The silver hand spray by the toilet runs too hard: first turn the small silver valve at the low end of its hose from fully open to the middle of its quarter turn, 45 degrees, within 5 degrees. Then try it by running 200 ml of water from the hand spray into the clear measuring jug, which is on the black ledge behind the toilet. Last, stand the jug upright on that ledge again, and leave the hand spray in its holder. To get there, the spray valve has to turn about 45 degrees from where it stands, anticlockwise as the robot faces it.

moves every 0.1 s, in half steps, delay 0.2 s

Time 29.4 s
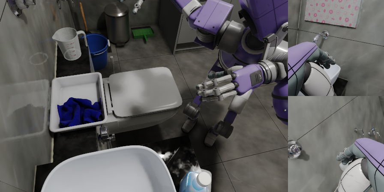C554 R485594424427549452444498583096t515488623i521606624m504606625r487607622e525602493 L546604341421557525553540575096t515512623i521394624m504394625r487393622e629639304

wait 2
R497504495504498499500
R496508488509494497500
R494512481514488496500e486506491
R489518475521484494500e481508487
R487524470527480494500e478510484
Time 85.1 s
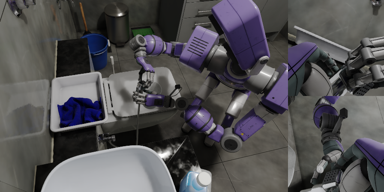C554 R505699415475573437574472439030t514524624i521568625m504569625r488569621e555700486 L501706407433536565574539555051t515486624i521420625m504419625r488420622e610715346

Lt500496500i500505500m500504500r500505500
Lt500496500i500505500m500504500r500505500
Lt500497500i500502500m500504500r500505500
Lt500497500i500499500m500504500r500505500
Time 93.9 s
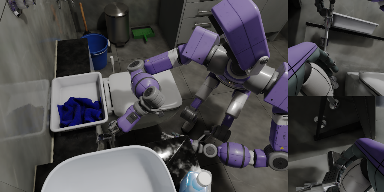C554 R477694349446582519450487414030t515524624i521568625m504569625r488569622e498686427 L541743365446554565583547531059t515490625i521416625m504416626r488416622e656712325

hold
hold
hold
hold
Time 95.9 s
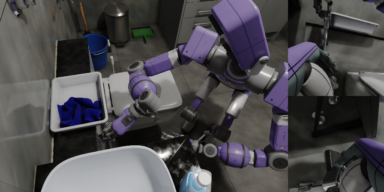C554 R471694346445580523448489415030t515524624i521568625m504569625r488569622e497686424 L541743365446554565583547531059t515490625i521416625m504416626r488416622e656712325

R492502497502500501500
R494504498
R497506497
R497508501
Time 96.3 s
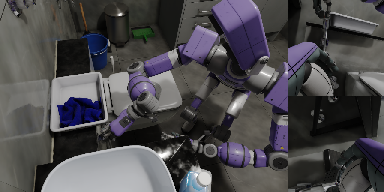C554 R469694346445580524448489416030t515524624i521568625m504569625r488569622e497686423 L541743365446554565583547531059t515490625i521416625m504416626r488416622e656712325

R497508503499500497500
R496506505497502497500
R494506504496500494500
R497504503
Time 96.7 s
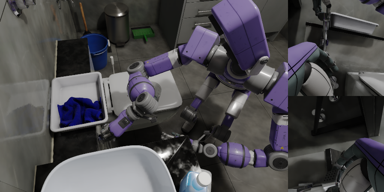C554 R469696346446581524447489416030t515524624i521568625m504569625r488569622e498686424 L541743365446554565583547531059t515490625i521416625m504416626r488416622e656712325

R497502501499500497500
R500502500
hold
hold
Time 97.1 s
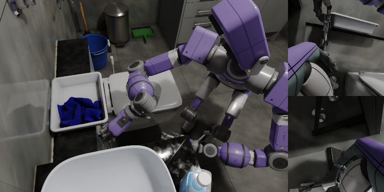C554 R468697347448583522447489416030t515524624i521568625m504569625r488569621e498687425 L541743365446554565583547531059t515490625i521416625m504416626r488416622e656712325

hold
hold
hold
R499500502499500497500
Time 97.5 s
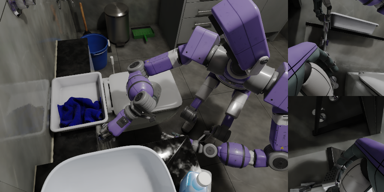C554 R468697347448583522447489416030t515524624i521568625m504569625r488569621e498687426 L541743365446554565583547531059t515490625i521416625m504416626r488416622e656712325

R497504503495502496500
R492512504494510494500
R489518503494518494500
R487522502494524494500e504506487
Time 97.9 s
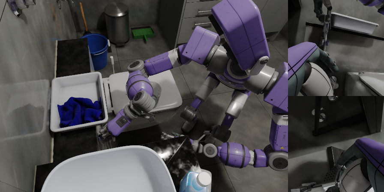C554 R467699347451584521444488418030t515524624i521568625m504569625r488569621e498687426 L541743365446554565583547531059t515490625i521416625m504416626r488416622e656712325

R485522501494528494500
R487520500494530494500
R489520501494528494500
R491516501493526496500
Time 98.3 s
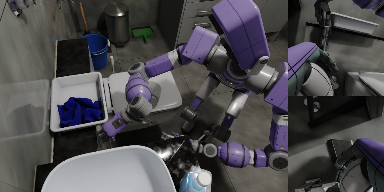C554 R465704347460588526429488431030t515524624i521568625m504569625r488569621e499689422 L541743365446554565583547531059t515490625i521416625m504416626r488416622e656712325

R493514502493524496500
R496510501496518499500
R497506501498512499500
hold
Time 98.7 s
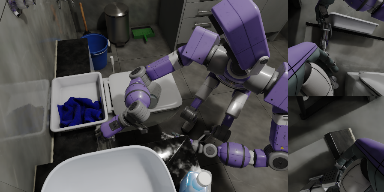C554 R463707348467590528418487444030t515524624i521569625m504569625r488569621e501691419 L541743365446554565583547531059t515490625i521416625m504416626r488416622e656712325

hold
hold
Rt501530490i499483495m501491497r499496499
R504502501t500511498i500494499m500497499r500499500
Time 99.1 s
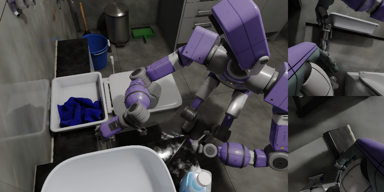C554 R463707348468590529416487447030t515524624i521569625m504569625r488569621e501692418 L541743365446554565583547531059t515490625i521416625m504416626r488416622e656712325

Rt500499500i500501500m500501500r500501500
R502502501t500499500r501502500
R501500498t500499500i500502500m500502500r500502500
R501494496501498498500t500498500i500502500m500502500r500503500
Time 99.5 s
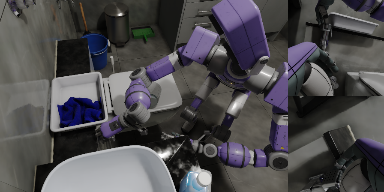C554 R463707348468590529416487447034t515521624i521571626m504570625r488570622e501692418 L541743365446554565583547531059t515490625i521416625m504416626r488416622e656712325

R502484494500496500500t500494499i500505500m500506500r500506500
R503476491497494501500t500494500i500507500m500507500r500506500
R502468488497496503500t500497500i500505500
R504466487494498504500t500501500i500501500m500501500r499500500
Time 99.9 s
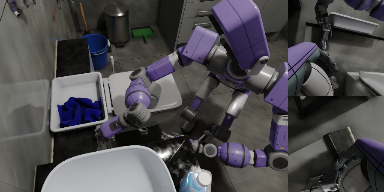C554 R464704347467590527418487444044t515517624i521575626m504575625r488575622e501691417 L541743365446554565583547531059t515490625i521416625m504416626r488416622e656712325

R517468493494496506500i500498500m500498500
R532474504494490504500t500502500
R552486521497480503500
R568496537498470499500i500499500e495504566
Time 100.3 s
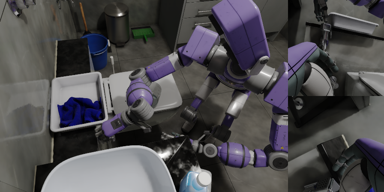C554 R469697346462590521422481440043t515518624i521576626m504576625r487576622e500690417 L541743365446553565583547531059t515490625i521416625m504416626r488416622e656712325

R568506554496468494500e496500594
R563510571492468491500
R550510580492470485500
R536510583496474480500
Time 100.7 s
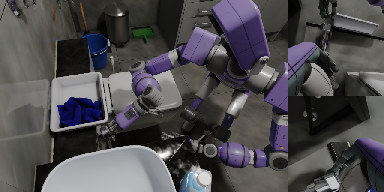C554 R482698358461592508437480424042t515518624i521575626m504575625r487576622e500690436 L541743365446553565583547531059t515490625i521416625m504416626r488416622e656712325

R518510580502478475500
R502508570506482475500e517442602
R496500558508488477500e521472564
R499494554508492482500
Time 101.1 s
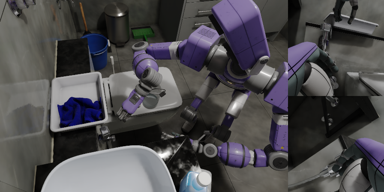C554 R486700372474597504447489416042t515518624i521575626m504575625r487576622e503679461 L541743365446553565583547531059t515490625i521416625m504416626r488416622e657712325

R503490554505492485500
R505490556501492485500
R509490562496490488500
R517492571490488491500
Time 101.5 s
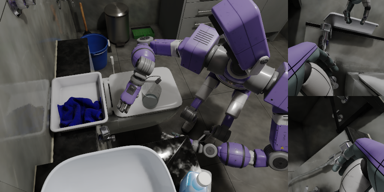C554 R488698385487599505453498412042t515518624i521575626m504575625r487576622e510683470 L541743365446553565583547531059t515490625i521416625m504416626r488416622e656712325

R520496578485486493500
R522500581483486494500
R527506578482488498500
R534510576481488500500
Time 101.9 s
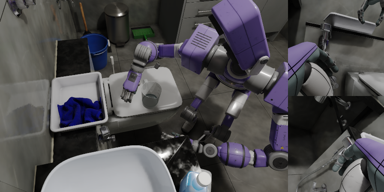C554 R492698399492599494461491408042t515518624i521575626m504575625r487576622e529698476 L541743365446553565583547531059t515490625i521416625m504416626r488416622e656712325

R536516575481488500500
R536520571483490501500e606540497
R536524563486492504500e601534489
R539528553490494505500e593524486
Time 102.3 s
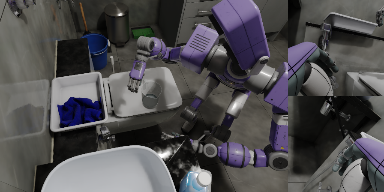C554 R499700414492598479468478408042t515518624i521575626m504575625r487576622e552708478 L541743365446553565583547531059t515490625i521416625m504416626r488416622e656712325

R542530550493496502500e590516488
R543528548495498503500e584510488
R553526556496496501500e588502489
R562524561496494499500e585494490
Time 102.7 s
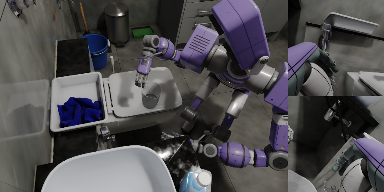C554 R508706425490596473472471408042t515518624i521575626m504575625r487576622e572712475 L541743365446553565583547531059t515490625i521416625m504416626r488416622e656712325

R561524556497494497500e582484493
R553524545e575478497
R536520531e554478501
R523516518e537482502
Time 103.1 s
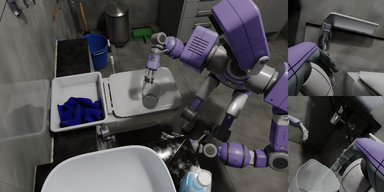C554 R520711436491595470475469408042t515518624i521575626m504575625r487576622e590709473 L541743365446554565583547531059t515490625i521416625m504416626r488416622e656712325

R510508508e518488504
hold
hold
hold
